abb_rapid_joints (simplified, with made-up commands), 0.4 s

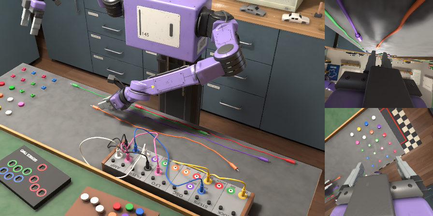R joints 67 117 136 128 65 101 -169, 354 -477 249, 39 -19 -90, -43 -90 0, 94. L joints 97 32 62 106 -33 -21 124, 434 -72 46, 0 -82 -58, 100 0 0, 20. Torso joints 729. Base. Camera 1394 691 972, -70 -37 -62, -46 89 0
T_ROB_R: MoveAbsJ [66.6,117.0,135.7,128.3,65.4,101.3,-168.6], v10, fine, tool0;
T_ROB_R: g_MoveTo 94.0;
T_ROB_L: MoveAbsJ [96.6,32.0,61.8,105.7,-32.8,-21.2,124.3], v10, fine, tool0;
T_ROB_L: g_MoveTo 20.0;
Set_torso [728.7];
Set_base [0.0,0.0,0.0];

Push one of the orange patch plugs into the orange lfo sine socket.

T_ROB_R: MoveAbsJ [66.6,117.0,135.8,128.5,65.4,101.4,-168.6], v10, fine, tool0;
T_ROB_L: MoveAbsJ [91.0,24.7,64.1,98.8,-31.9,-21.9,120.8], v150, fine, tool0;
Set_base [0.1,0.0,0.0];
